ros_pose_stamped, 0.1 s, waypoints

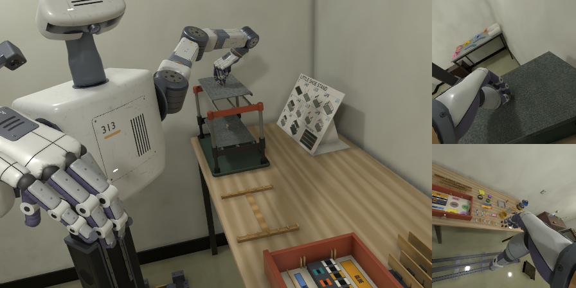R 413 -327 1353, 5 3 -100, 95 29 6, 96, tips 15 -12 123, 21 106 124, 4 106 125, -13 107 122, -28 104 102. L -129 800 1154, -20 10 -97, 70 71 -7, 0, tips 15 -40 124, 24 -54 125, 6 -54 125, -10 -43 56, -22 -42 51. Base. Camera 735 -492 1572, -53 73 -42, 83 54 -11
right_pose: {position: {x: 0.4125, y: -0.3267, z: 1.3527}, orientation: {x: 0.594, y: 0.804, z: 0.029, w: 0.011}}
right_gripper: {position: 0.0960}
right_thumb: {thumb_x: 0.0150, thumb_y: -0.0121, thumb_z: 0.1231}
right_index: {index_x: 0.0211, index_y: 0.1056, index_z: 0.1242}
right_middle: {middle_x: 0.0040, middle_y: 0.1063, middle_z: 0.1253}
right_ring: {ring_x: -0.0125, ring_y: 0.1067, ring_z: 0.1216}
right_little: {little_x: -0.0281, little_y: 0.1044, little_z: 0.1022}
left_pose: {position: {x: -0.1290, y: 0.8004, z: 1.1538}, orientation: {x: -0.382, y: -0.917, z: -0.007, w: 0.114}}
left_gripper: {position: 0.0000}
left_thumb: {thumb_x: 0.0154, thumb_y: -0.0403, thumb_z: 0.1241}
left_index: {index_x: 0.0239, index_y: -0.0541, index_z: 0.1254}
left_middle: {middle_x: 0.0064, middle_y: -0.0542, middle_z: 0.1254}
left_ring: {ring_x: -0.0101, ring_y: -0.0431, ring_z: 0.0559}
left_little: {little_x: -0.0219, little_y: -0.0416, little_z: 0.0508}
base: {forward: 0.0000, left: 0.0000, turn_left: 0.000}

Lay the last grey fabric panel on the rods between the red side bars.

right_pose: {position: {x: 0.4106, y: -0.3246, z: 1.3532}, orientation: {x: 0.597, y: 0.801, z: 0.030, w: 0.011}}
right_thumb: {thumb_x: 0.0149, thumb_y: -0.0120, thumb_z: 0.1231}
left_pose: {position: {x: -0.1278, y: 0.8045, z: 1.1308}, orientation: {x: -0.382, y: -0.917, z: -0.006, w: 0.113}}
left_thumb: {thumb_x: 0.0244, thumb_y: -0.0895, thumb_z: 0.0880}
left_index: {index_x: 0.0162, index_y: -0.0242, index_z: 0.1074}
left_middle: {middle_x: 0.0033, middle_y: -0.0279, middle_z: 0.1068}
left_ring: {ring_x: -0.0102, ring_y: -0.0434, ring_z: 0.0558}
left_little: {little_x: -0.0215, little_y: -0.0416, little_z: 0.0508}
base: {forward: -0.0002, left: 0.0002, turn_left: 0.000}
